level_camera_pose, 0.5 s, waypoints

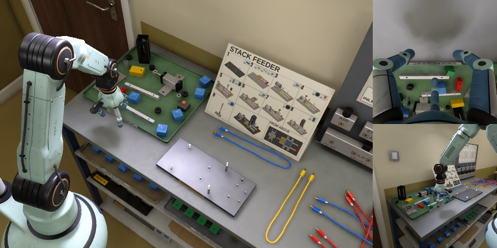R -284 1139 907, 0 100 0, -43 0 90, 85, tips 0 -53 147, 42 25 147, -42 25 147. Base. Camera 2104, 0 80 60, 100 1 0
R429785477500600500457500590085t500500500i500500500m500500500 B500500500

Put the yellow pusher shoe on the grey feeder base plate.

R429789477500600500456500590074t500508500i496498500m504498500
